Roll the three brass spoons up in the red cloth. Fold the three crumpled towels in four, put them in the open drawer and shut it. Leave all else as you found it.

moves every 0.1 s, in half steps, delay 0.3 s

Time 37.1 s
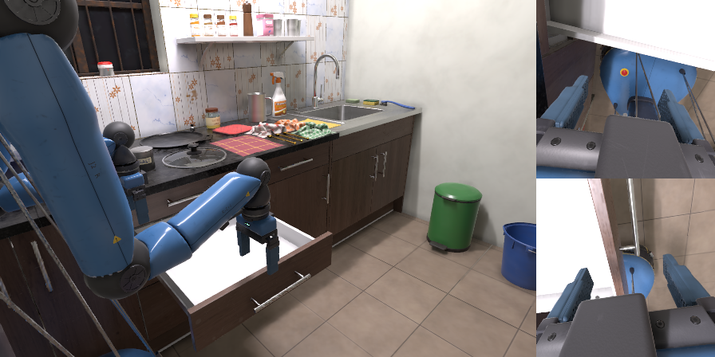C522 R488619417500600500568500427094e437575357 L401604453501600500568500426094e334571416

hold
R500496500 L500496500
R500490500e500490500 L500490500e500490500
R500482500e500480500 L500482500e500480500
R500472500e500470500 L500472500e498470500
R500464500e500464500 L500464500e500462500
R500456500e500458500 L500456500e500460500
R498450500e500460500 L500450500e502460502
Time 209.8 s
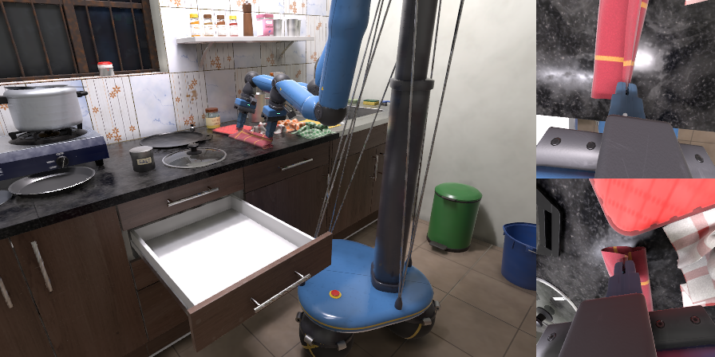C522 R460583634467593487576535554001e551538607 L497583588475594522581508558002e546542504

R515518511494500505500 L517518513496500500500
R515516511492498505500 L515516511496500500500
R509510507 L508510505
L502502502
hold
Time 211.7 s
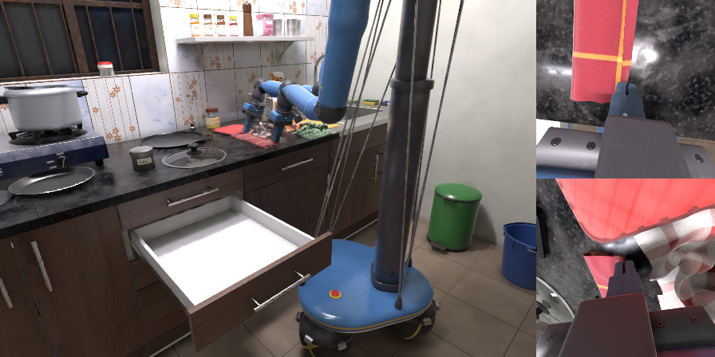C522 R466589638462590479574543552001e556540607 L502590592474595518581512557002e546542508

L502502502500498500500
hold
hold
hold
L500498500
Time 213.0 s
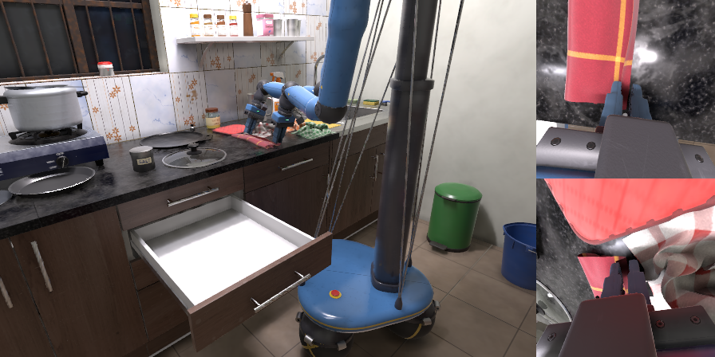C522 R468591639461590479573544552013e558540607 L504591594473595517581512558013e546542508

R513472513507500489515 L505470514505502486540
R513464509507500491500 L493462507501500486540
R510464501505500492500 L476460498495500488540
R510464497503500492500 L469458493493500489540
R508464497503500494500 L469458493493500491540
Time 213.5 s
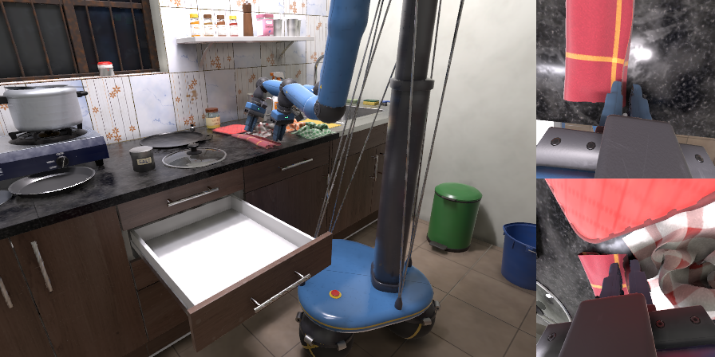C522 R470588641465592482575539553013e557540607 L505588595479596519582506557013e545541509

R508464495505500494500 L469458493493500491531
R508464497505500492500 L473460494493498491500
R506478499 L484476495
hold
hold
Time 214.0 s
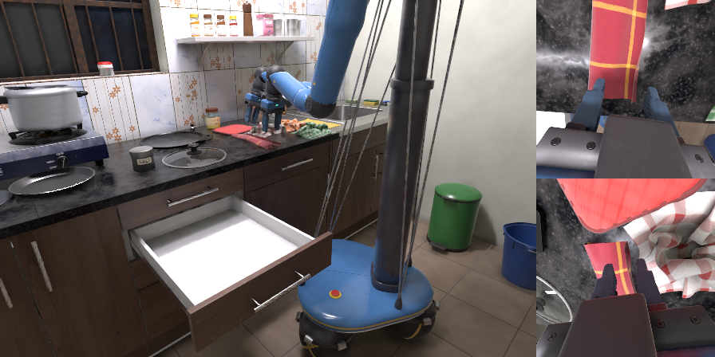C522 R473576640472595487578531555028e555539607 L496575594490599513582500557063e537537518

L500498500500500500500
hold
L500500500
hold
hold
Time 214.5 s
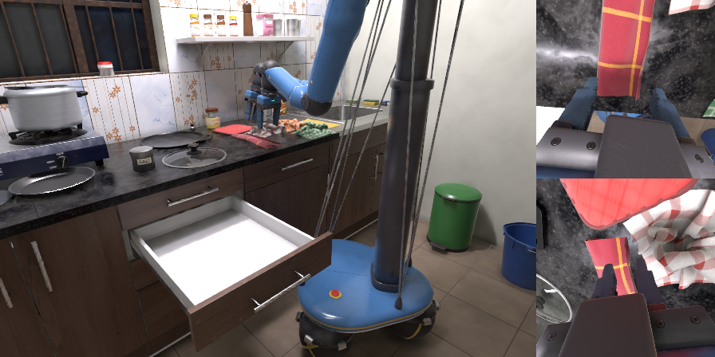C522 R473575640473596487578529555028e555539608 L495573593491599512582500558071e537537518

hold
R504496500505486508490 L496502504498500498494
R508494499507472513500 L491506509
R510496499509468515500 L487506509498500498500
R510496499509468515500 L489506509498500498500
R510494499507468515500 L489506509498500498500
R510494499507468515500 L489506509498500498500
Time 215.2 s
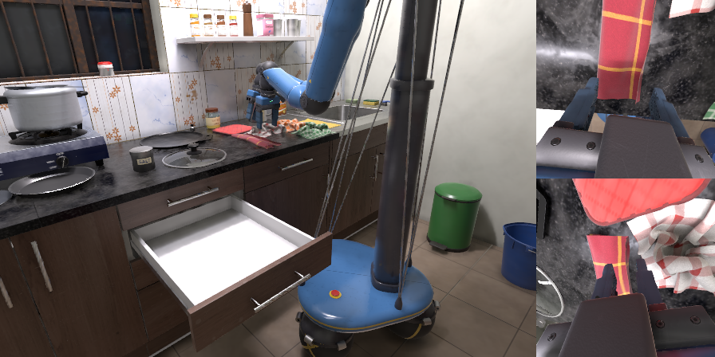C522 R474574640469594487568532566027e557540607 L493574594492599511582500558065e536536520

R510494499509468515500 L489506509498500498500
R512496499509468515500 L487506509498500498500
R512496499507468515500 L487506509498498498500
R510494499508468517500 L489506509498498498500
R510494499509470515500 L489506509498500498500
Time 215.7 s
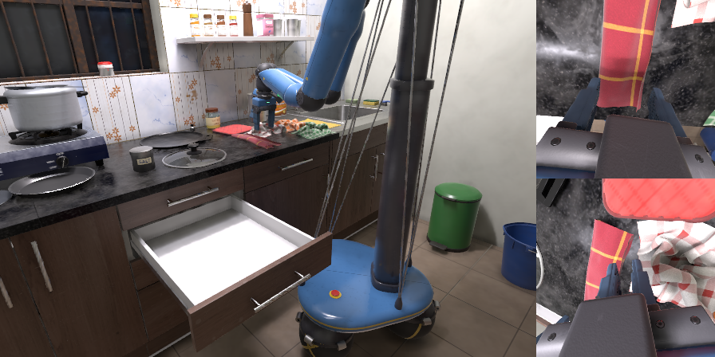C522 R477573640460590483539533586018e562542605 L490576597494599509582500558065e533534524

R512494499509470515500 L489506507496500498500
R512494499507468515500 L489506509
R512494497507468515500 L489506509498500498500
R512494497509468515500 L489506509498500498500
R512494497509468515500 L487506509498500498500
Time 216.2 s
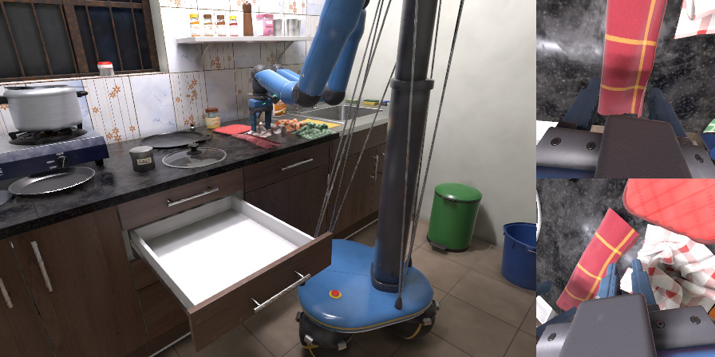C522 R480571640452585477506529596018e567542603 L487578600496600506581500559065e530531528

R512494499507468515500 L489506509498500498500
R512494499507468515500 L489506509498498498500
R512494497507470515500 L489506509498498498500
R512494497509470515500 L487506509498500498500
R512494499509468515500 L489506509498500498500
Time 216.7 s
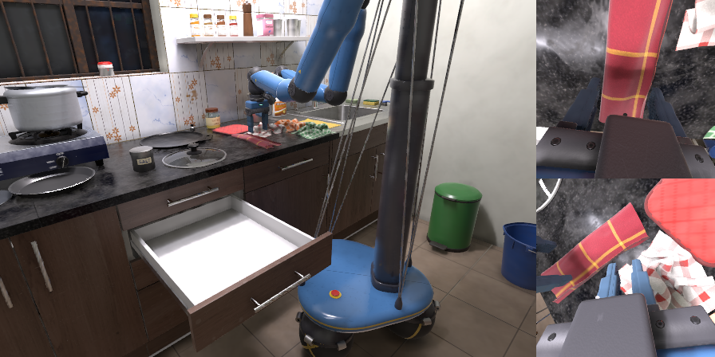C522 R483570639448579468472519594018e569543603 L483580602498600503581500559065e526528532

R512494497507468515500 L489506509498500498500
R512496497507468515500 L489506509498500498500
R514496499507470513500 L487510509498500498500
R508496499505482508500 L487530511498500500500
L487546513
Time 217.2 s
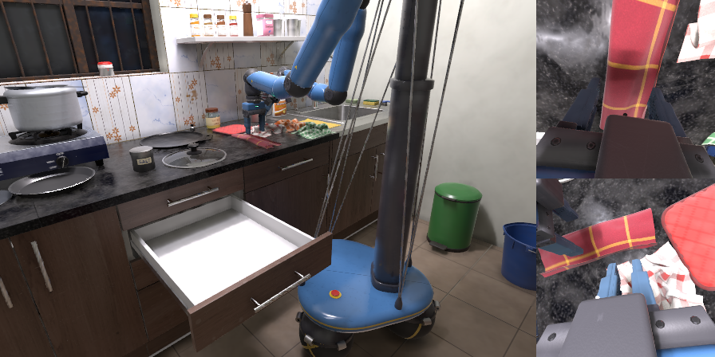C522 R487568639448575458443505582018e569543605 L480582605500600501581500559065e523524536

L493538509
L496522504
L500516500
L502512500
L502508500
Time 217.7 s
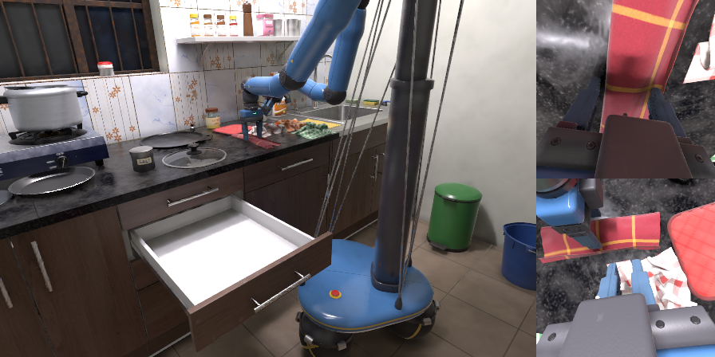C522 R488568639449573455434500575018e569542606 L477590608500600499581500559065e519518541

L500502500
hold
hold
L500500500500500500496
hold
L500498498
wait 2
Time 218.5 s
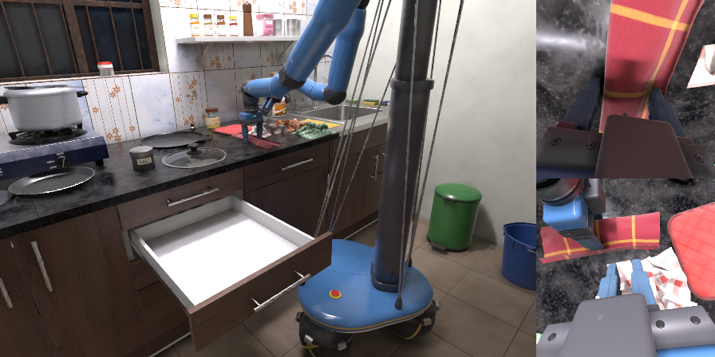C522 R488568639449573455434500575018e569542606 L477593608500600500581500559065e519517542

L500500500500500500496
hold
L500498500500500500496
hold
L500500500500500500497
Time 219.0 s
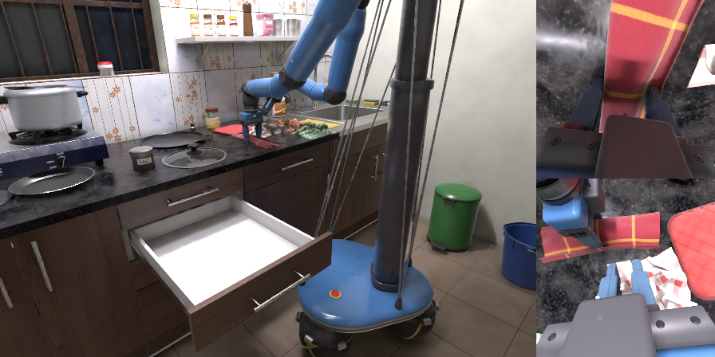C522 R488568639449573455434500575018e569542606 L477593607500600500581500559057e519518542

hold
hold
L500500500500500500496
hold
L500498500500500500496
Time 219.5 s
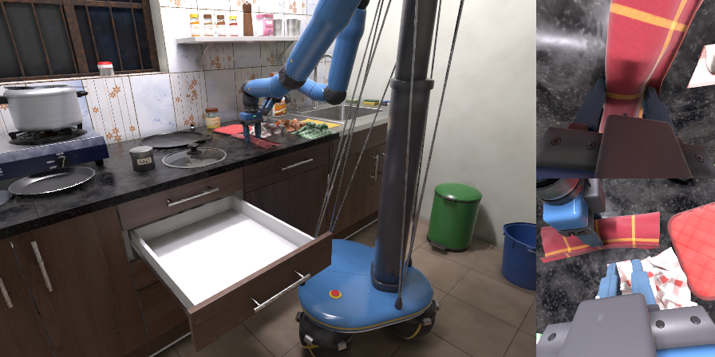C522 R488568639449573455434500575018e569542606 L477593608500600500581500559050e519518542

hold
hold
hold
L502500500500500500496
hold
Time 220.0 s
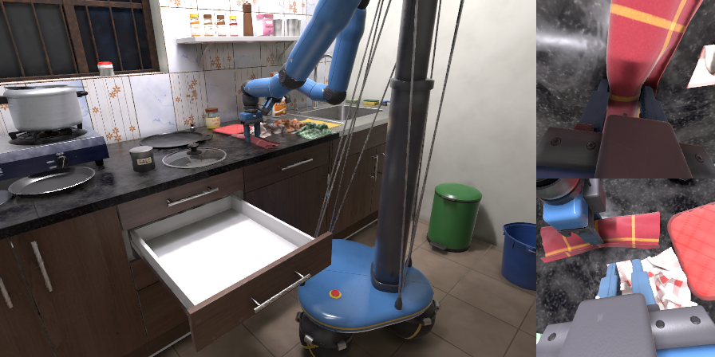C522 R488568639449573455434500575018e569542606 L477593608500600500581500559042e519517542

L500500500500500500496
hold
hold
hold
L500500500500500500496
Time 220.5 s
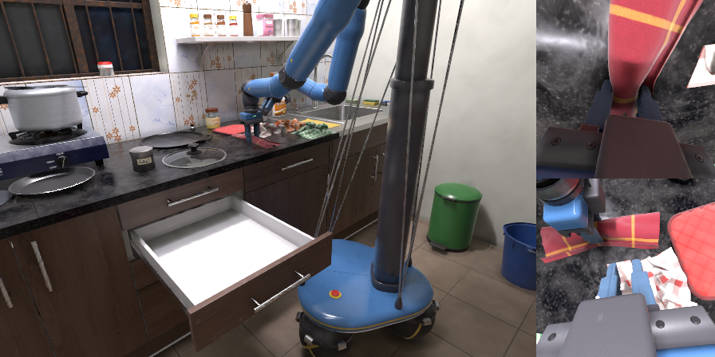C522 R488568639449573455434500575018e569542606 L477593608500600500581500559034e519517542

hold
L500498500500500500496
hold
L502500498500500500496
hold
L500500500500500500496
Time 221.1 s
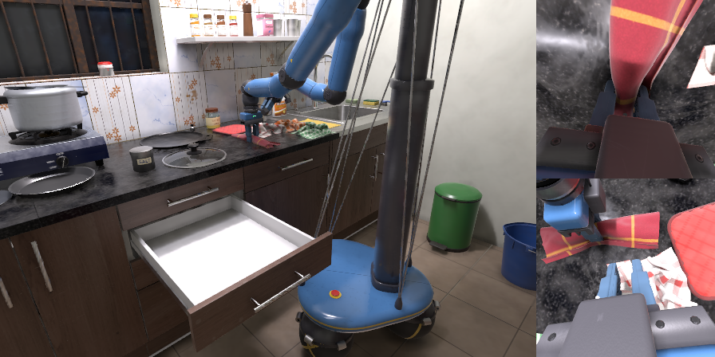C522 R488568639449573455434500575018e569542606 L477593608500600500581500559027e519517542

hold
L500500500500500500496
hold
hold
hold
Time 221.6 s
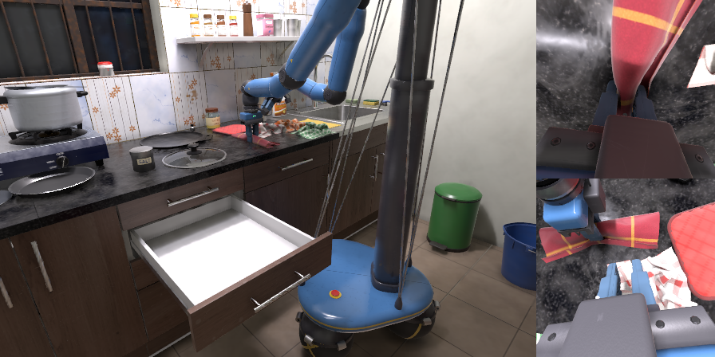C522 R488568639449573455434500575018e569542606 L477593608500600500581500559023e519517542

L500494500
L500488498
L500486498
L500486498502500500496
L498484498
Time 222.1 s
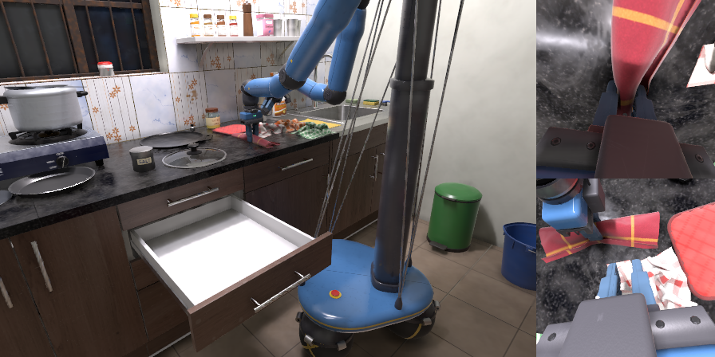C522 R488568639449573455434500575018e569542606 L477592608500600500581500559021e519518542

L495482494500500500496
L495480494500500500496
L495480494
L496480496500500500497
L496480496
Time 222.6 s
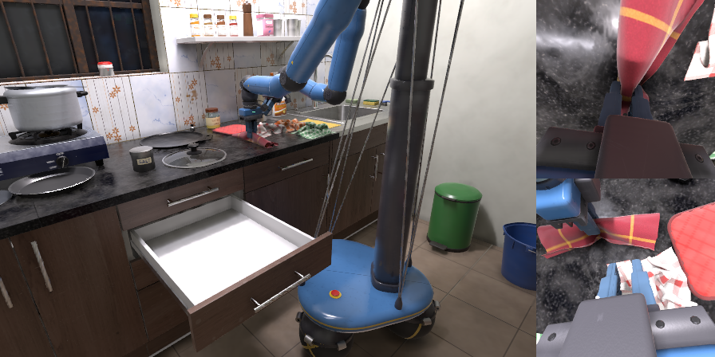C522 R488568639449573455434500575018e569542606 L476587607500600501581500559012e519519540

L496488496498500500497
hold
L500498500500500500497
hold
hold
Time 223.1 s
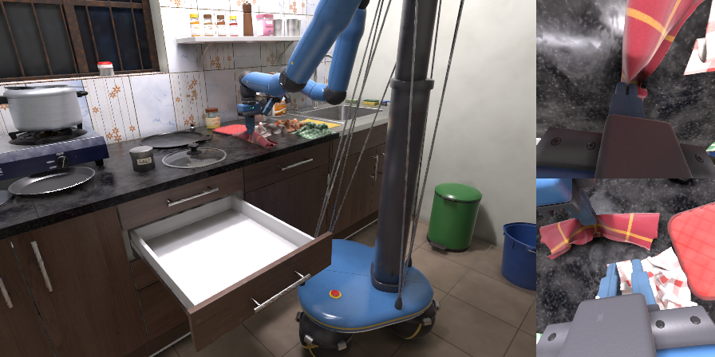C522 R488568639449573455434500575018e569542606 L475583606500600500581500559002e519520539

L500500500500500500506
L502500502
L506504505
L511510511500498502500
L515512513
L515510513
hold
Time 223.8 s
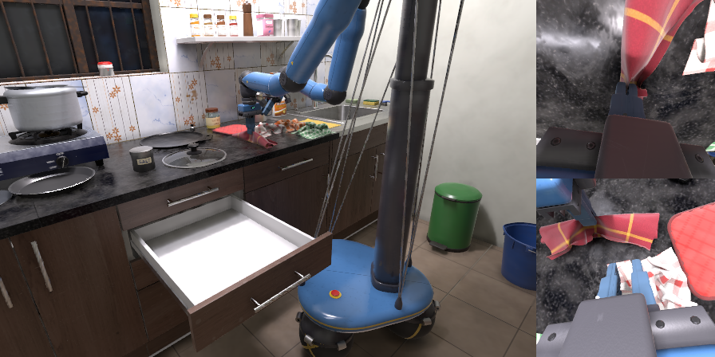C522 R488568639449573455434500575018e569542606 L476584607500600500580500559002e520519540

hold
hold
hold
L502500500
L504504502
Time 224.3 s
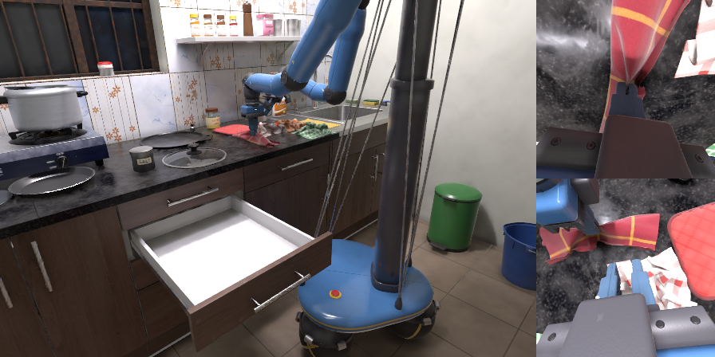C522 R488568639449573455434500575018e569542606 L478586609499600500580500560002e520519541

L504506504
L504506504
L506506503
L506508503
L506508503500502498500
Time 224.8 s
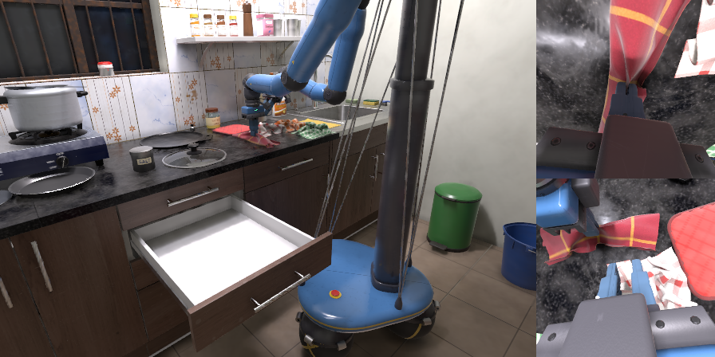C522 R488568639449573455434500575018e569542606 L479587609499600500580500560002e521519541

L506506503
L506504503
L504502504
hold
L500500500
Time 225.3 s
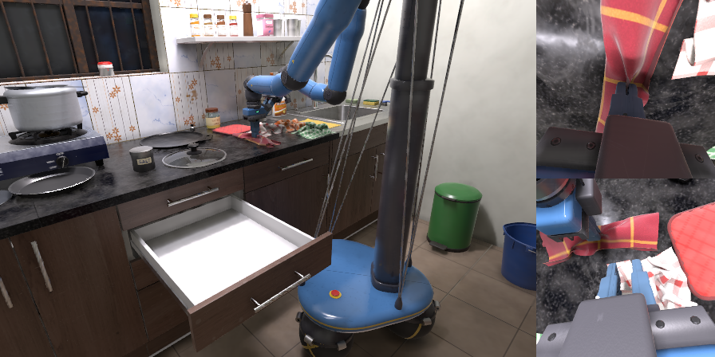C522 R488568639449573455434500575018e569542606 L480589610500600500581500559002e521518542

hold
L500500500502500500517
hold
hold
hold
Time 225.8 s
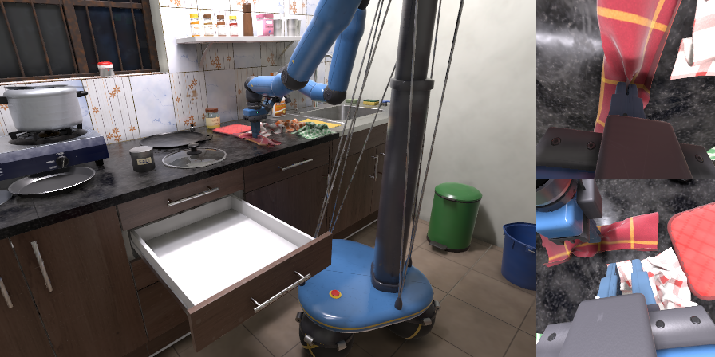C522 R488568639449573455434500575018e569542606 L481589610500600500581500559002e521518542

hold
hold
L500498500
L502490500
L502482500
L502480500
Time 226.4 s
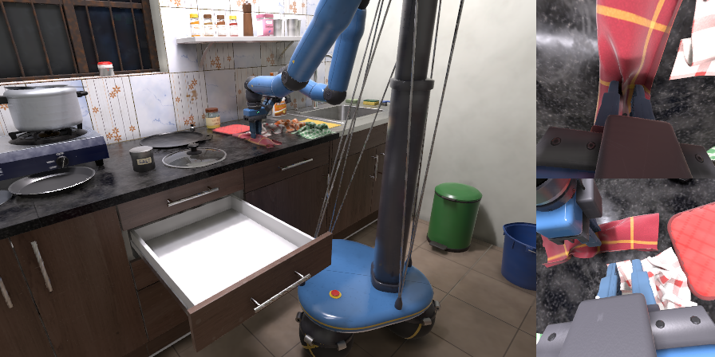C522 R488568639449573455434500575018e569542606 L481589610500600501581499559019e521519542

L504482500498500500481
L512494505
L521504508
L525508510
L523510510
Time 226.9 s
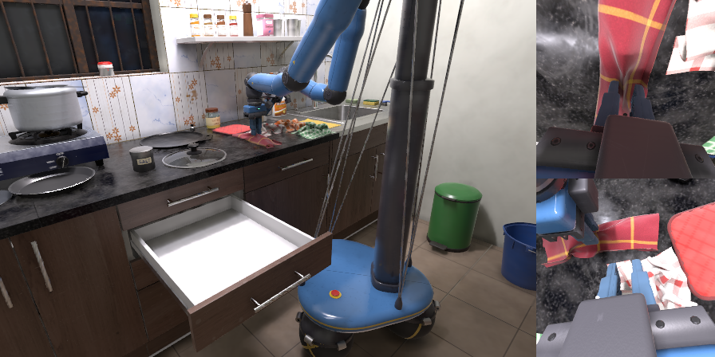C522 R488568639449573455434500575018e569542606 L481585610500600500581500559019e522519542

L514514505
L504518502
L500522500
L500520500
L500512500
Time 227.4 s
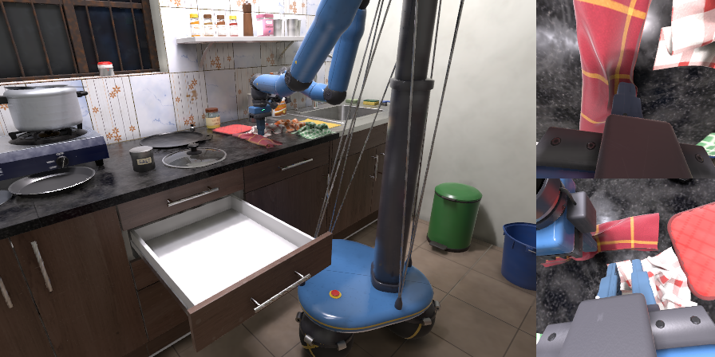C522 R488568639449573455434500575018e569542606 L487588613500600500581500559000e524519543

hold
hold
L500502500
L500506498
L500508500
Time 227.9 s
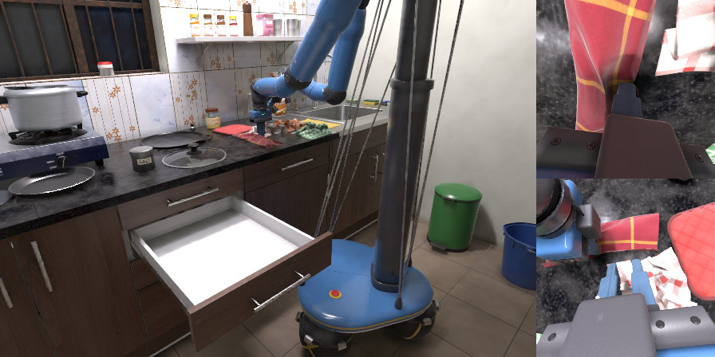C522 R488568639449573455434500575018e569542606 L487592613500600500581500559000e524519543

L500508500
hold
hold
hold
hold
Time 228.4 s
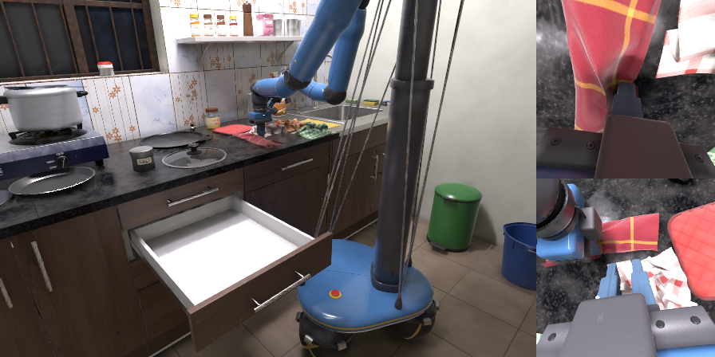C522 R488568638449573455434500575018e569542606 L487593613500600500581500559000e523518544

hold
L502504502
L506504503
L508504503
R500500500 L508504505
L510506505
L510506505
L510506503
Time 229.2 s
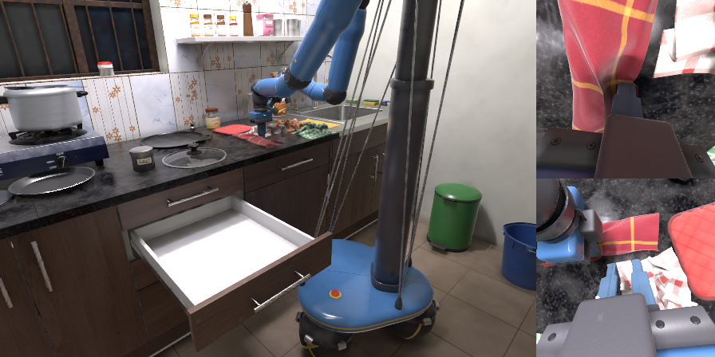C522 R488568638449573455434500575018e569542606 L487593613500600500581500559000e524518544

L508506503
L506506501
hold
hold
R492496503500500502505 L504478496
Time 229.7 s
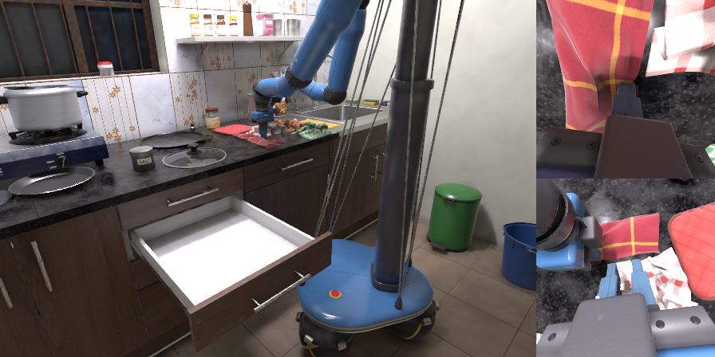C522 R488568638449573455434500575018e569542606 L489593615500600500580500559000e524518545

R482492506500502500540 L505452492500500500540
R478498502499514492540 L505460488500500500540
R478506498499526486540 L504486480500500500540
R480512496499530484537 L504498476500500500540
R478512498499532484500 L504498478500500498540
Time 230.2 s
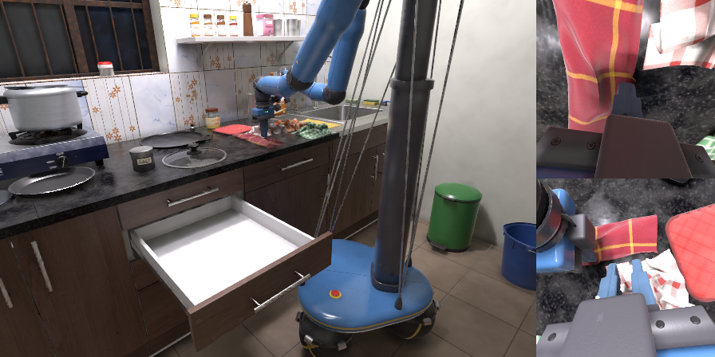C522 R486567639449573455434500575022e568542607 L490588614500600501580500559000e526520543

R478510500499532484500 L504498478498500498540
R478512500499530484500 L504498478498500500540
R478512498499530484500 L504500478500500500528
R480510498499532484500 L504500480
R480510498499532484500 L506500477
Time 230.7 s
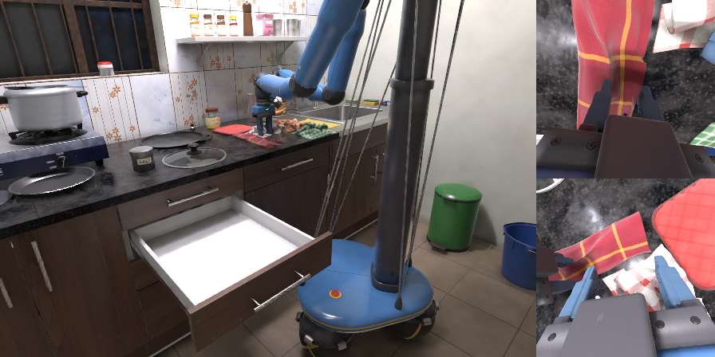C522 R480570639449580468459510591073e567542605 L491586608500600500580499559044e528525537

R480512498499530484500 L504498478
R482512496499530484500 L504498478
R480512496499530484500 L504498478
R480510498499530484500 L504500478
R482510498499532484500 L502498480
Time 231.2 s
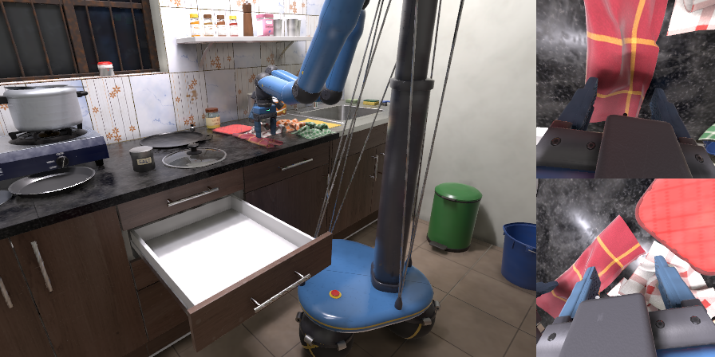C522 R473574638456588482492516598073e562542604 L492586602500600501580499559072e530530530

R482510496499532484500 L504498478
R480510496499530484500 L504498478
R482512496499530484500 L504500478
R482510496499530484500 L504498480
R482510496499530484500 L504498478
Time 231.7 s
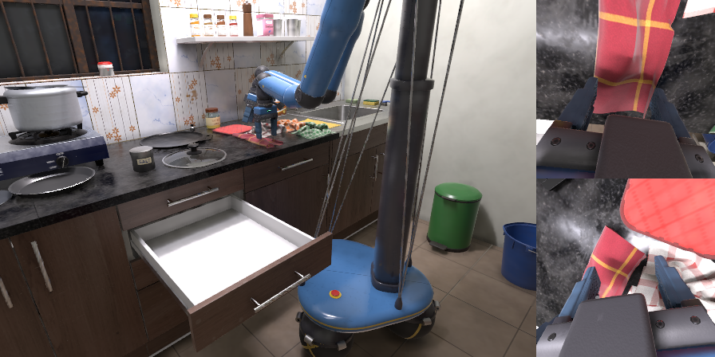C522 R468577637465594492522516596073e557540605 L493585596500600500580499559072e532533526

R482510496498530482500 L504498478
R482510496498532482500 L504498478
R482510496499530484500 L504500478
R482510496499530484500 L504500478
R484508495499530484500 L504498478
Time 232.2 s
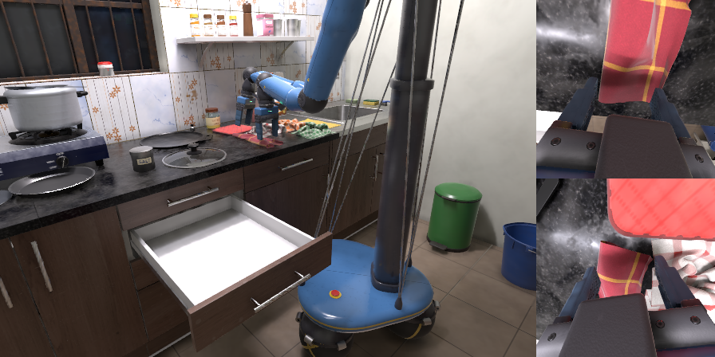C522 R462580636482598499554511583073e545536606 L494585589500600501580499559072e534536520

R483508493499532484500 L504498480
R483508493499530486500 L504498480
R490504497499516492500 L503498488
hold
R500500500
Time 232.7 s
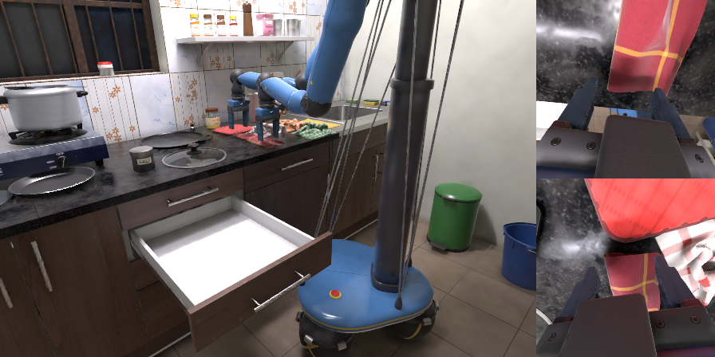C522 R458583635496600501576502565073e535531608 L495585584500600501580499559072e536538516

hold
R500502500498500500495 L502502500500500500491
R502516500498502500500 L502516500
R504532500500504500500 L502528500498500502500
R506540499500504500500 L502532500
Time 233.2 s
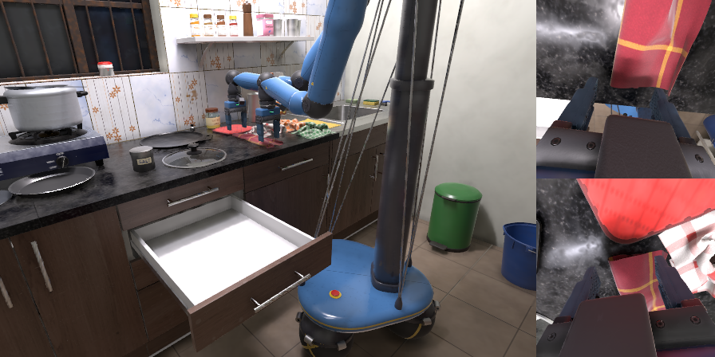C522 R457584635500600501580500560073e532529608 L496584582500600500580499559072e537538515

R506536499498504500500 L502532500
R504520500 L502520500
R502506500
hold
hold
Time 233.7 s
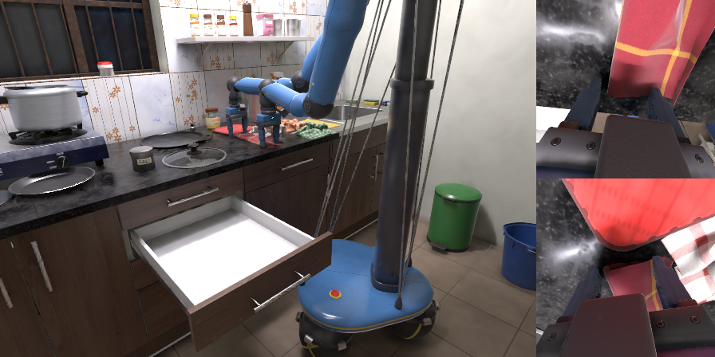C522 R458592634500600499582500557068e533529608 L496592582500600499580501559063e537539514

hold
R500500500 L500500500
R500502500 L500502500
R500504498
hold
R500500500
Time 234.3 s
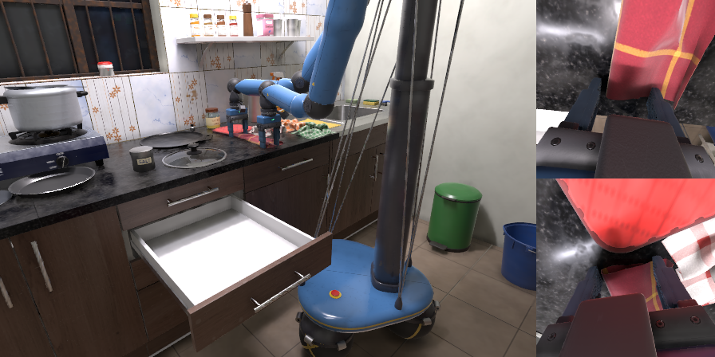C522 R458593634500600499582501557068e533529608 L496592582500600500580501559063e538539514

R500500500500500500495 L500502500500498500495
R500502500
hold
L500500500
R500502500 L500502500
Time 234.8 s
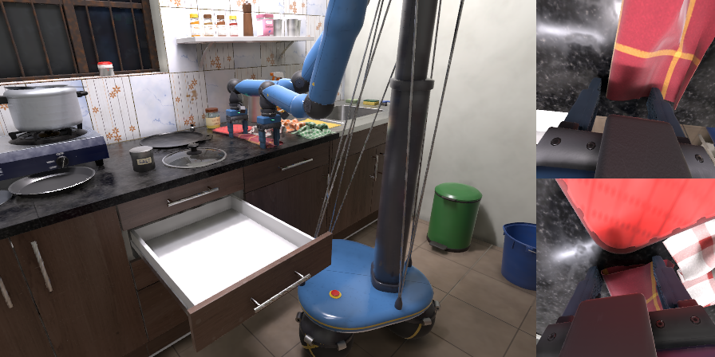C522 R458593634500600499582500557068e533529608 L496593582500600500580501560063e538539514

hold
R500502500500500500495 L500502500500500500496
R500504500
R500502500500500500495 L500502500500500500495
hold
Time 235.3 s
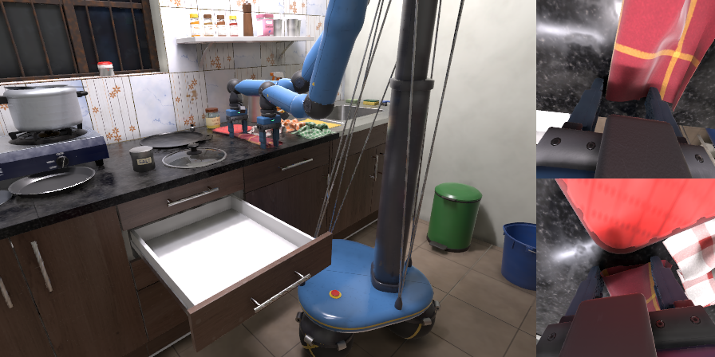C522 R458593634500600500582500557064e533529608 L496593582500600500580501560058e538539514

hold
R500504500
R500504500498500502495 L500502498500500500496
R500502500
R500502500500500500500 L500504500
